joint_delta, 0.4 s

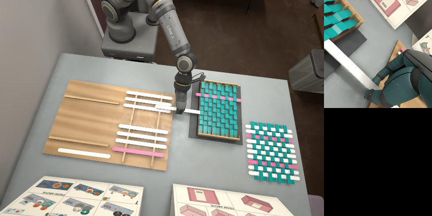R joints -61 35 -20 87 -28 37 69, 483 342 38, 1 0 -100, 100 -4 1, 5, tips 12 28 104, 13 53 105, 5 37 61. Torso joints 476. Base. Camera 717 257 690, -33 1 -94, -10 99 5

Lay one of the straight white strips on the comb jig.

R498533510445510527501498t500502500i500499499m500500500 B500500500
